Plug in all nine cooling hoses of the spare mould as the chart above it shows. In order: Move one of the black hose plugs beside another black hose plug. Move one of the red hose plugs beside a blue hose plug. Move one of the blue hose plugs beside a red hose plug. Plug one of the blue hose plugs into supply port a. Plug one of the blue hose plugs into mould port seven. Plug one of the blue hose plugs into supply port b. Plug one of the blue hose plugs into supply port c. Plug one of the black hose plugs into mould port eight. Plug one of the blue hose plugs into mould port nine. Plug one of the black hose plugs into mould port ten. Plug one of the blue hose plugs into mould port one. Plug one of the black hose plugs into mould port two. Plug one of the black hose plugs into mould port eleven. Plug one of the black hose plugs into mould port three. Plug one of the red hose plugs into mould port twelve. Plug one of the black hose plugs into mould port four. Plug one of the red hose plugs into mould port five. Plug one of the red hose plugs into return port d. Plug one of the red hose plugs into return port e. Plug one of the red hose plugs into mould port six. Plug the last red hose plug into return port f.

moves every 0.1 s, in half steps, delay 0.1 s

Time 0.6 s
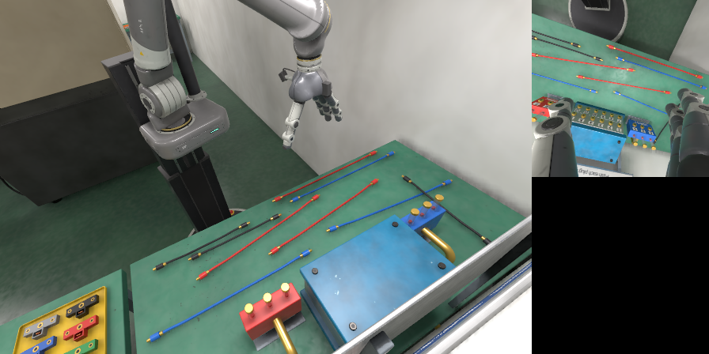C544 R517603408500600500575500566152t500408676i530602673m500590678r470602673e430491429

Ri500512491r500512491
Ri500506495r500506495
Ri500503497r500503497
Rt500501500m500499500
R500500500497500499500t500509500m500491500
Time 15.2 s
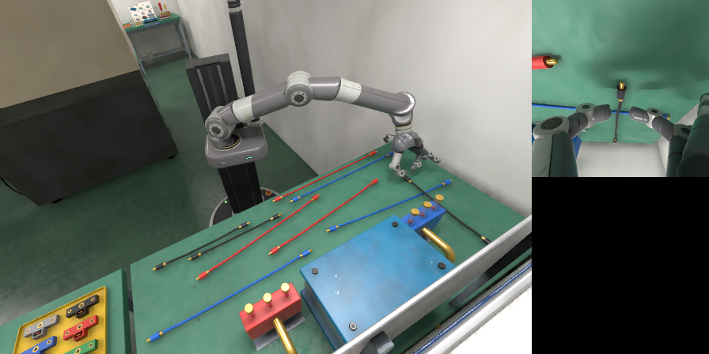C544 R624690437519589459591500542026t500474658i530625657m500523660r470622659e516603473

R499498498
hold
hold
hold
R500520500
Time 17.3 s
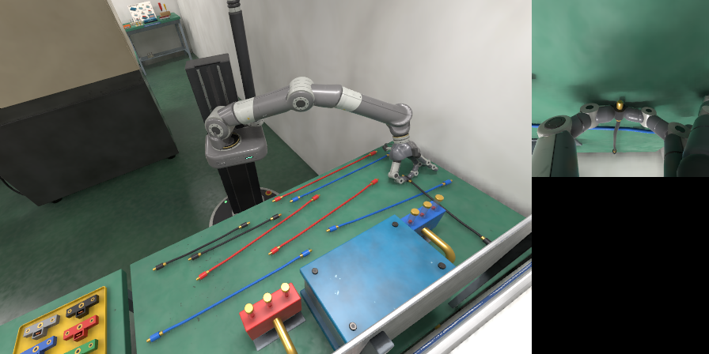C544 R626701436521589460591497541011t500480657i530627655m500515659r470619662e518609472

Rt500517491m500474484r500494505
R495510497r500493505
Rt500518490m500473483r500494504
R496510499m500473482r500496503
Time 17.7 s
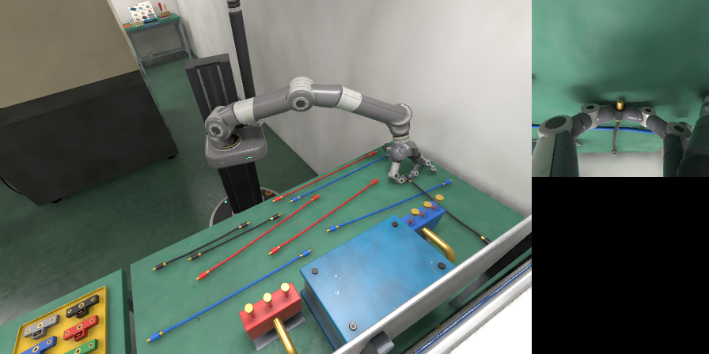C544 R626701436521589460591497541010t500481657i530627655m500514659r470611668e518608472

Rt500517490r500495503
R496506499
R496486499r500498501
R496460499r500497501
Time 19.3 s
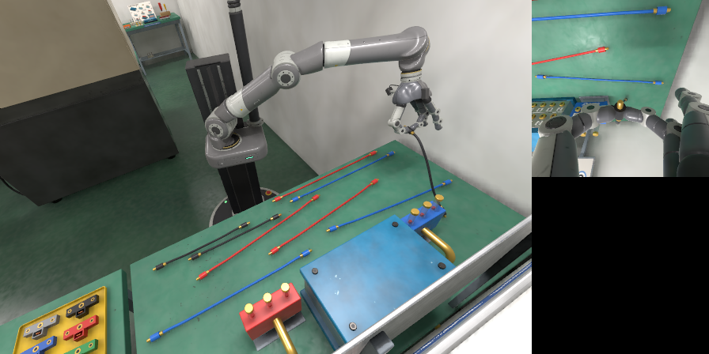C544 R609635437511595470594500533010t500481657i530598675m500514660r470595676e505585473

R422410485501516502500e444440495
R406428475501520502500
R394450464501524502500
R389466462501528502500
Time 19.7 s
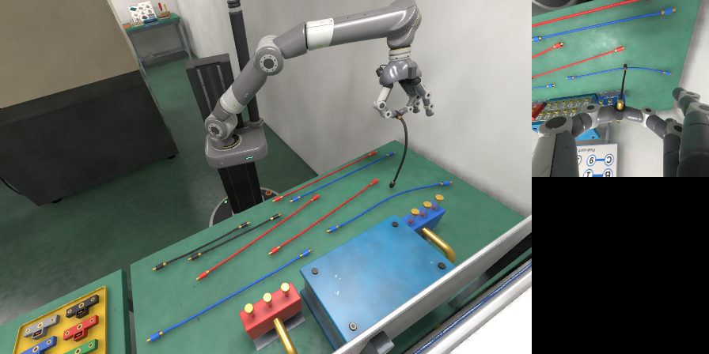C544 R591617433507595469598500521010t500481657i530594676m500514660r470594676e493571473

R386478458501530502500
R385486455501530502500
R384492453501530502500
R385496455501530502500
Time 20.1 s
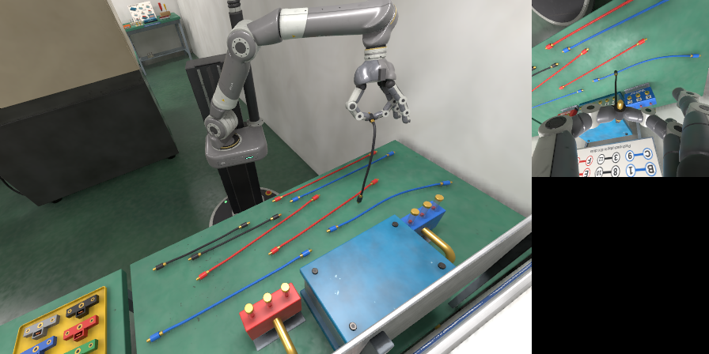C544 R569613425501595469600499502010t500481657i530594676m500514660r470594676e473557473

R385496455499530503500
R385496455499532503500
R387496454501530502500
R387496454501530502500
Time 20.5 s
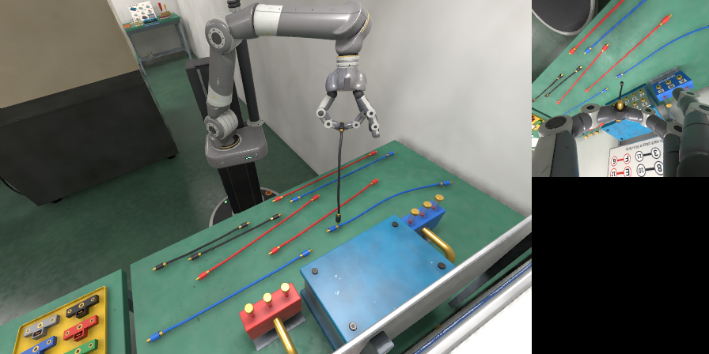C544 R540612413493595469597500477010t500481657i530594676m500514660r470594676e457550477

R387496454501528502500
R386496452501526502500
R388498452501526502500
R390500451501524502500
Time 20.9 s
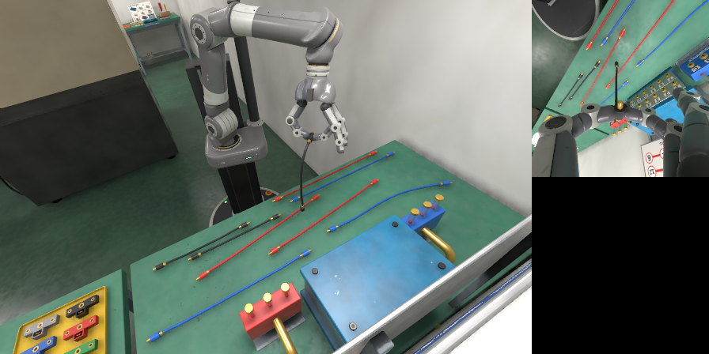C544 R515611403487595472590500457010t500481657i530594676m500514660r470594676e446546480

R391500448498522501500
R389500449498520501500
R390500451501518502500
R391502448501518502500
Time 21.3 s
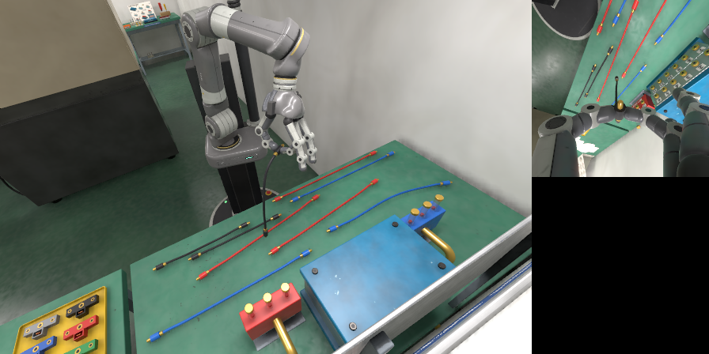C544 R490611392483595474582499443010t500481657i530594676m500514660r470594676e438545483

R393502446499518503500
R391500448499518503500
R391500448500518500500
R391502446500516500500
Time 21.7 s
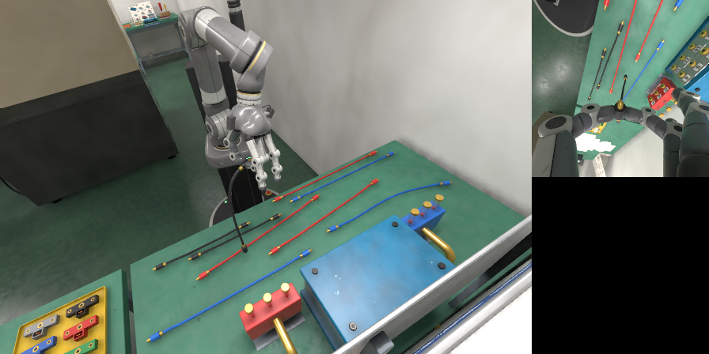C544 R466612380479595477573500432010t500481657i530594676m500514660r470594676e434545483

R391504446499516503500
R391502446499516503500
R393500446498516501500
R393502446498516501500
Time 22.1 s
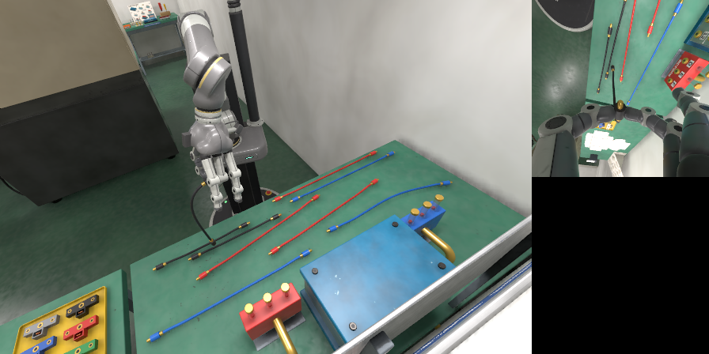C544 R444612369476595480565500424010t500481657i530594676m500514660r470594676e434545478

R391502446498516501500
R391502448498516501500
R391502448499516503500
R401508452499516503500
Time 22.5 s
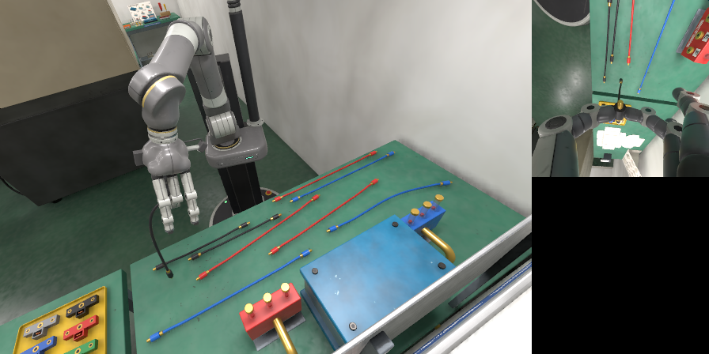C544 R417613356474595483554500416010t500481657i530594676m500514660r470594676e435547468

R433536467498514501500e506516458
R471564488497510503500
R511576507497506505500
R536576520497502503500
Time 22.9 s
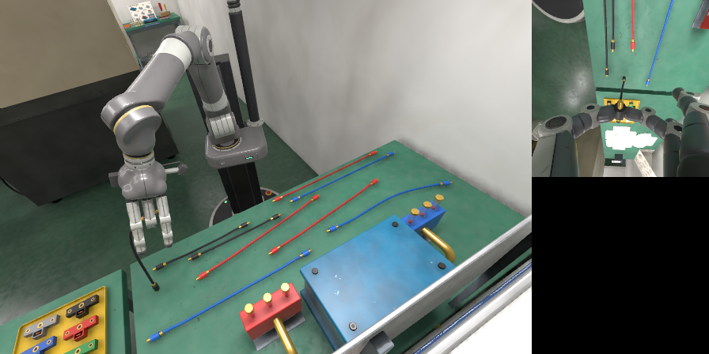C544 R404621350472595486546501411010t500481657i530594676m500514660r470594676e436551458

R546572525497500503500
R548570527
R548570525497500503500
R545568523
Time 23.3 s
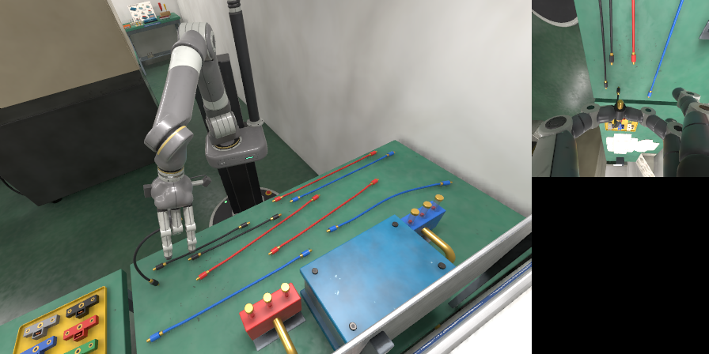C544 R413637355469594485545500411010t500481657i530594676m500514660r470594676e438550461

R546566525496498501500
R545566523494498500500
R543566524492500501500
R541566525492500501500
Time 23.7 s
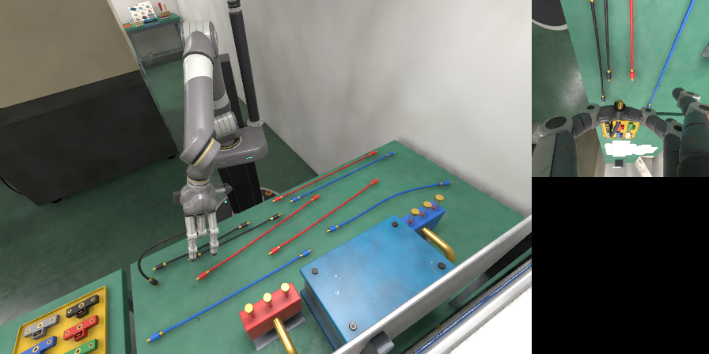C544 R424655361468593481545497411010t500481657i530594676m500514660r470594676e440549463

R541564523489500499500
R541564523487500500500
R541564523487500500500
R540564521489500497500
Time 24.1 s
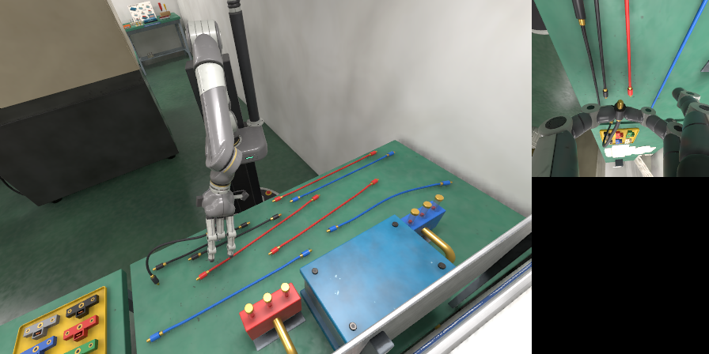C544 R433669365467590473545490411010t500481657i530594676m500514660r470594676e443550464

R538562521489500497500
R536562522487500500500
R531560519487500498500
R526556515488500495500
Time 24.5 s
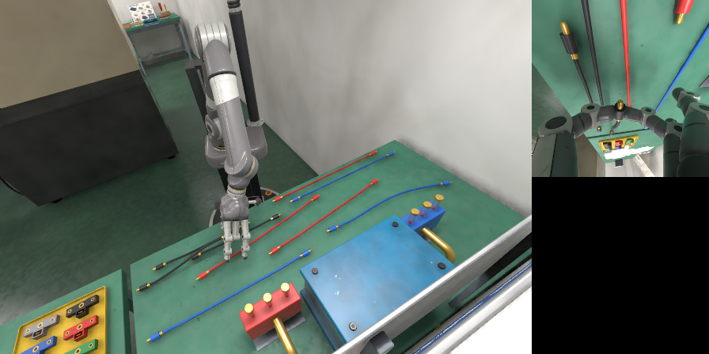C544 R440682369467588466544482412010t500481657i530594676m500514660r470594676e450552462

R516548512488500495500
R513542508490500495500
R510536505490500495500
R506530505492500496500
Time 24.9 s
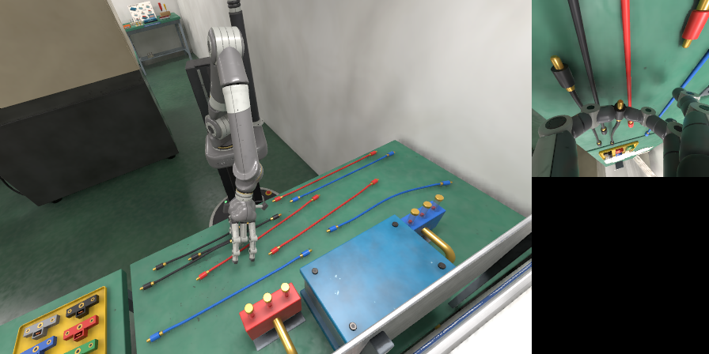C544 R445694372471586458543472414010t500481657i530594676m500514660r470594676e459555460

R505518503
Rt500516490i500500501m500474483
Rt500512493i500497502m500479487r500497501
Rt500509495i500494503m500484491r500494502
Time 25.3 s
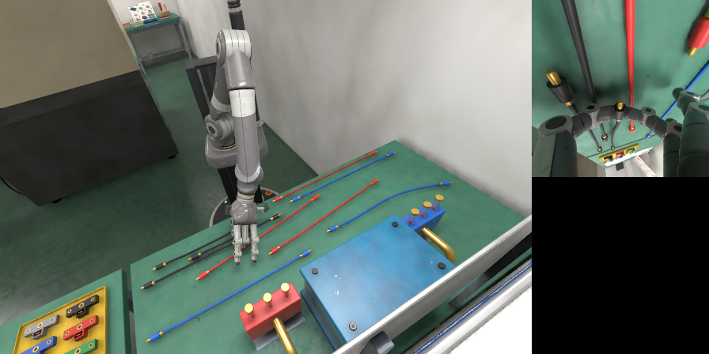C544 R446698372472585456543470415010t500481657i530595676m500514660r470594676e465558459

Rt500507496i500496501m500487493r500497501
Ri500500499r500501500
R498500501498500501500i500503499
Rt500506497m500489495
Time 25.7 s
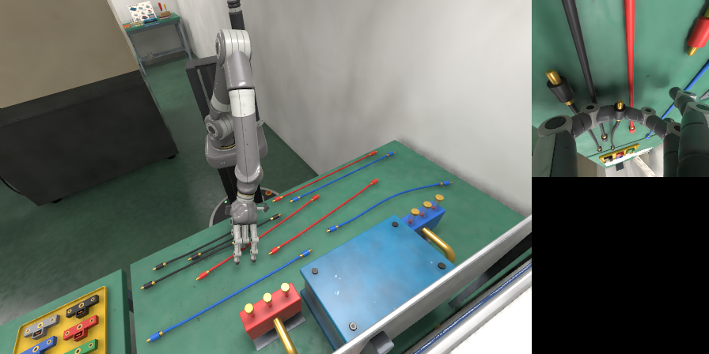C544 R446697372472585455543470415011t500481657i530590677m500514660r470592677e465558459

Rt500502499i500499500m500496498r500499500
Rt500499500i500497501m500501500r500498501
Rt500498500m500502500
Rt500497500m500503500r500499500
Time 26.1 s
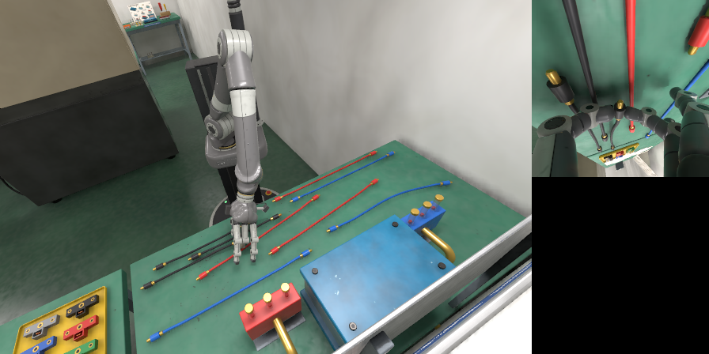C544 R446697372471585455543469415014t500479658i530590678m500516660r470591678e466558460

Rm500502499
Rt500499500i500514494m500503500r500514493
Ri500517492r500517491
R500496500t500498500i500522488m500504500r500522488
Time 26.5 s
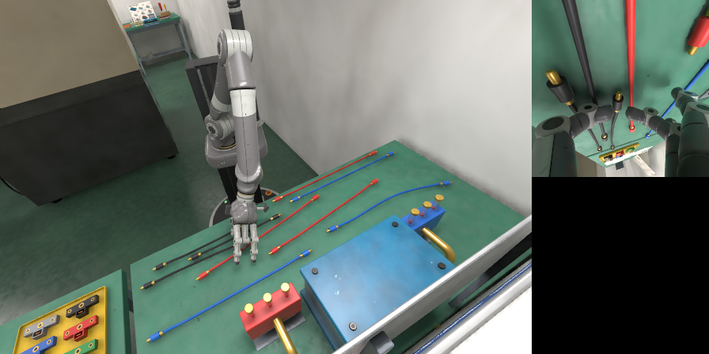C544 R446697372471585455543469415018t500477658i530593677m500518660r470593677e466558460

R504478499t500497500i500519488m500505500r500517489
R510456497502498499500i500516489m500504500r500513491
R533456492508496504500i500511491r500510492
R562468484515494508500r500507495
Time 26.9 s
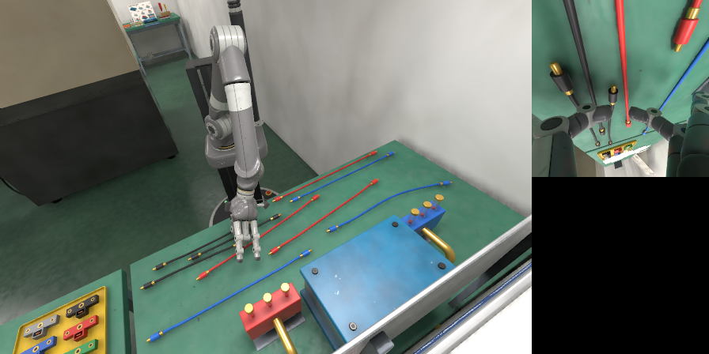C544 R448691372472585455544470415025t500475657i530620661m500523660r470618662e460555462

R589488476520492510500i500503497r500505496
R603502474523492514500i500505496r500503498
R603508476523492514500
R596508478520492510500i500503497
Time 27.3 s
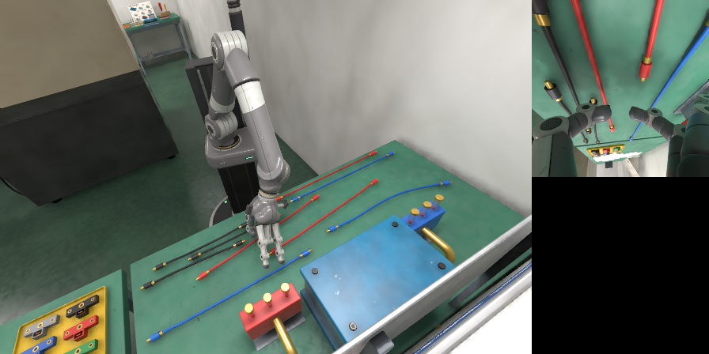C544 R465688368467588465550485415026t500474657i530622660m500524660r470624657e462558456

R568504483515494508500
R543504489510496505500
R525502494
R513500496500498500500
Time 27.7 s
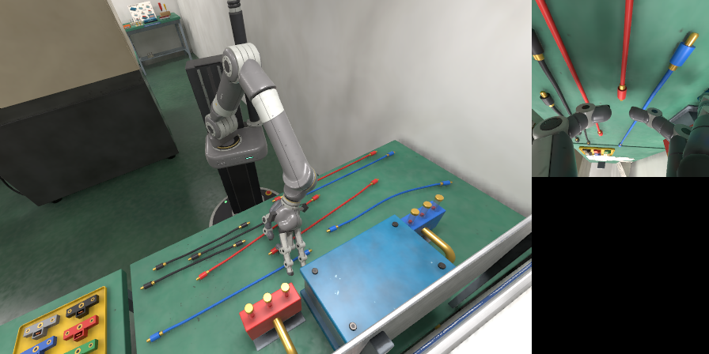C544 R481690364462589475554500416026t500474658i530624657m500524660r470625657e470566448

R506500498500498500500
hold
hold
hold
R499520503
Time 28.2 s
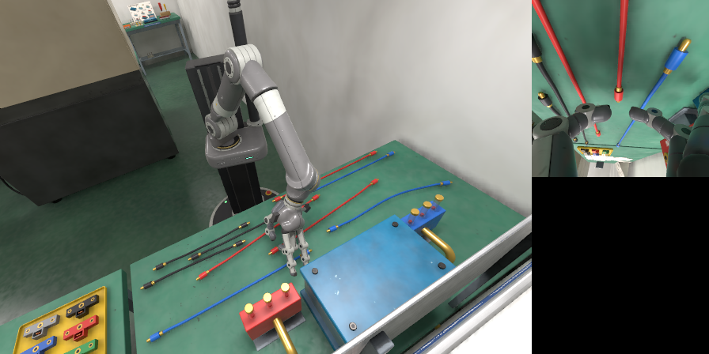C544 R483690364462589475555500417026t500474658i530624657m500524660r470625657e471566448

R499540504500498500500
R501546502
R498540501
R498534501
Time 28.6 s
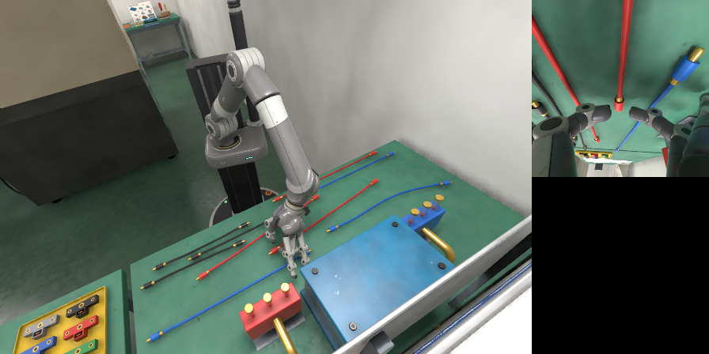C544 R483697364462589475556500417026t500474658i530625657m500524660r470625657e474569446

R500528500
R501520502
R503514501t500505500m500495500
Rt500504501
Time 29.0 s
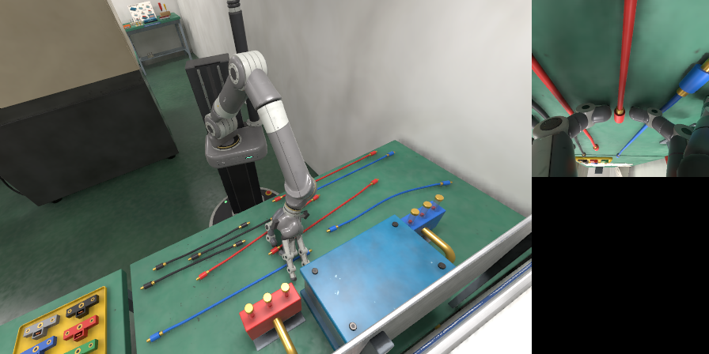C544 R482701364464589473555497417026t500474657i530628654m500524660r470625657e475570445

Rm500495500
Rt500503501m500495500
Rm500495500
Rt500503501m500495500
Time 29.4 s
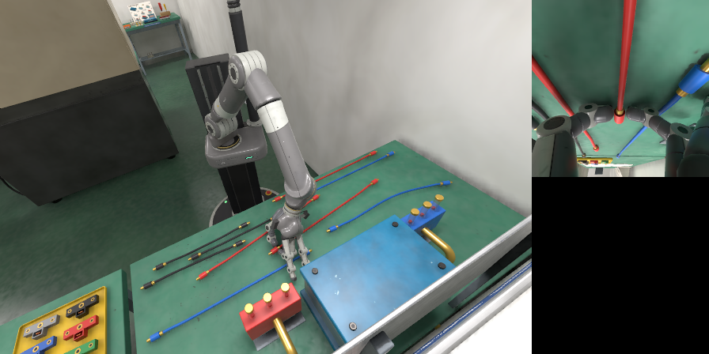C544 R482702364464589473555497417017t500478657i530628654m500518660r470625657e475570445

Rt500498500m500499499
Rt500505497i500494506m500489494r500498502
Rt500511494i500493506m500479487r500494505
Rt500517491m500473482r500491508
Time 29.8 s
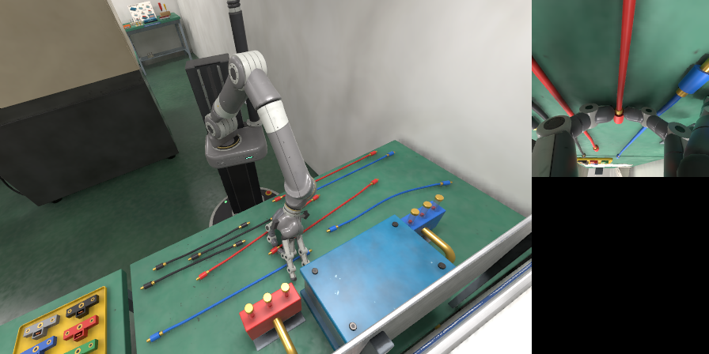C544 R483702364465589473555496417012t500479657i530628654m500514659r470624658e475570445

Ri500493507m500476483r500492507
Rt500518491m500474483r500492506
Rt500518490r500492506
R500510500m500473482r500494504
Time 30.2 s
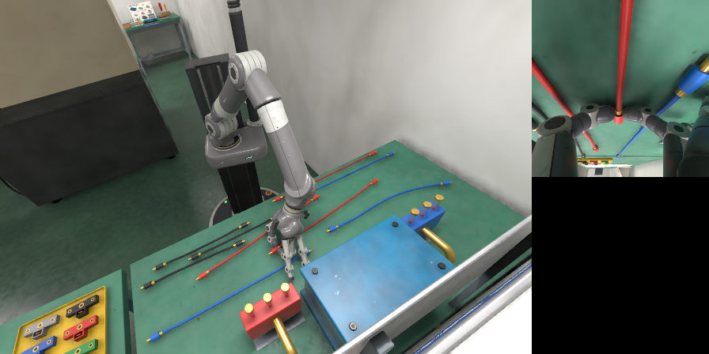C544 R483702364465589472555496417010t500480657i530627655m500514659r470612667e475570445

Ri500492507
R498500501501500504500
R498482501493500498500
R491464499486498494500i500493506r500503498
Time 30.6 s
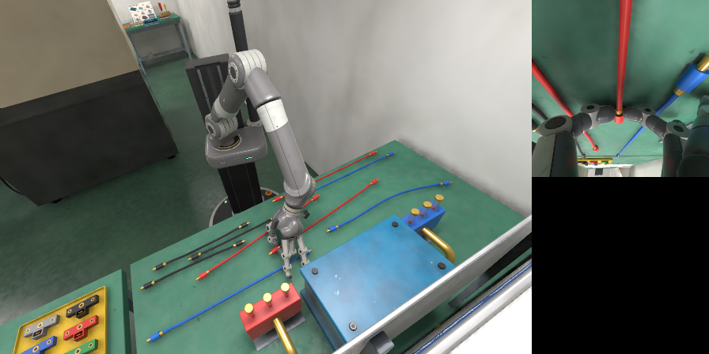C544 R483701364466589471555494417010t500481657i530623658m500514660r470604673e474570446

R486452496482500489500t500516491i500492506m500474483
R465460484484502490500t500513493i500492506m500479487r500502499
R432480465t500509495i500492506m500484491r500501500
R407494452498502501500t500508496i500492505m500487493r500501499
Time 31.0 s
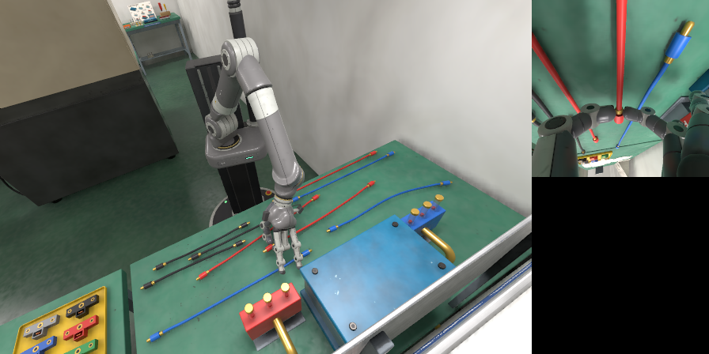C544 R477692361472587460554480418010t500481657i530614666m500514660r470604673e470563453

R395498445500504500500i500492505m500485492r500502499
R392500444t500510494i500492505m500483490r500503498
R391500442500502500500t500509495i500492505m500486492
R391500442500504500500t500511494i500492504m500483490
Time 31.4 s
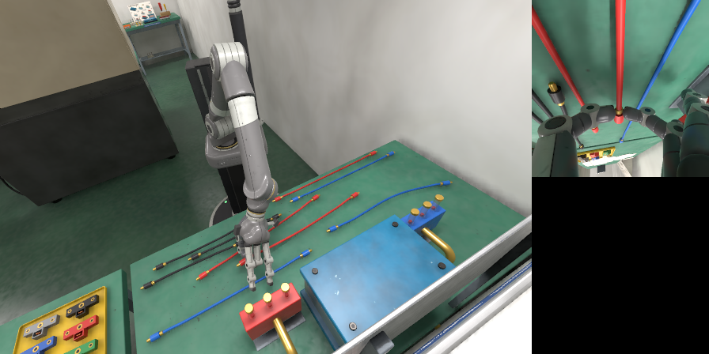C544 R454692349471587461553480417010t500481657i530604672m500514660r470603673e461563446

R391498442t500512493i500495502m500480488r500504497
R391498442497502499500t500514492i500497501m500477486
R390500443497504499500t500516491i500496501m500475484
R391500442t500517489m500473481
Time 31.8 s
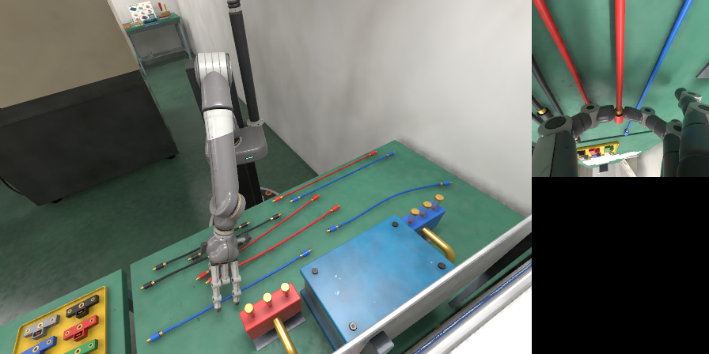C544 R429692335470587461550480416010t500481657i530598675m500514660r470602674e450565437

R392500444500504500500
R392498444t500519489m500471481
R391498442498502501500t500518490i500500501m500473482
R391500442498504501500m500472482
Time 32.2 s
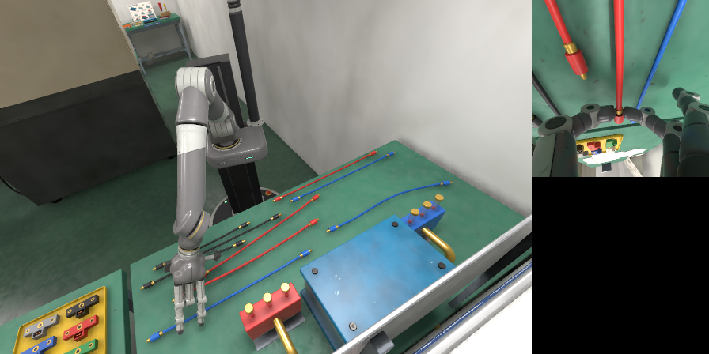C544 R405692323469587463548481414010t500481657i530594676m500514660r470602674e437570427

R395500445t500518489m500471480
R410508453495502497500
R435524466490502495500
R462536480486500494500
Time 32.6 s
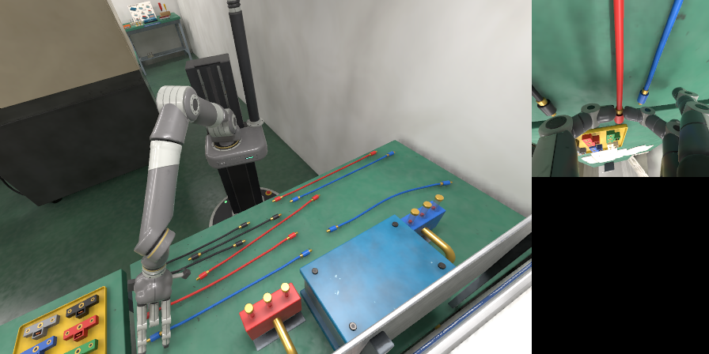C544 R383694311469587462545478414010t500481658i530594677m500514661r470602674e423578419

R487538493486500494500
R500528500490500495500
R504512501t500517489m500473481
Rt500514492i500499500m500477486r500505497
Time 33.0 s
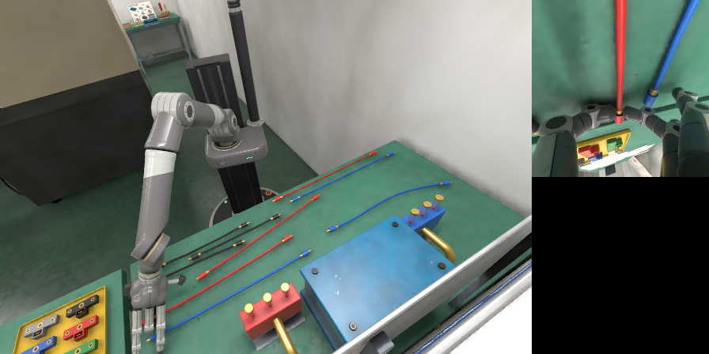C544 R380700309472585455544470415010t500481658i530594677m500514661r470602674e418582417

Rt500516490m500474483
Rt500517489m500472481r500505496
R504506501497500499500t500509495i500501500m500485492r500502499
Rt500500501m500499500r500498501
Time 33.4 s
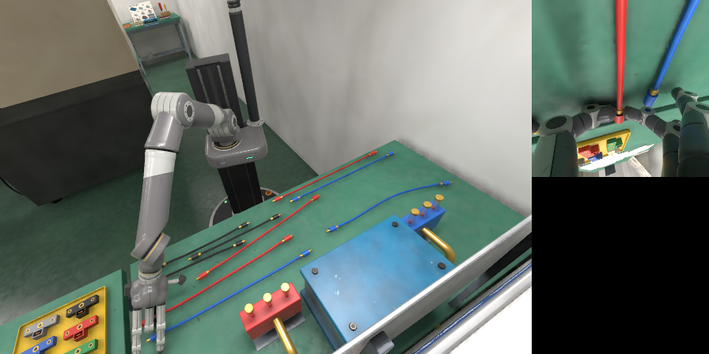C544 R380700309472585456544470415010t500481658i530593677m500514661r470604673e418582417

Rt500498500m500501500
Rt500497500m500503500
Rt500496500m500503499
Rt500494500i500508496m500505499r500509494
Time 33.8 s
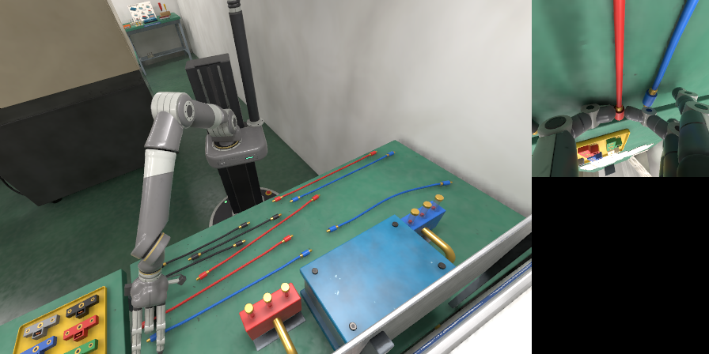C544 R380700309472585455544470416012t500480657i530594677m500516661r470599676e418582417

Ri500516491m500504499r500512493
Rt500494501i500521487r500517489
R501508504t500495502i500520486r500522484
Rt500495502i500515489r500516488
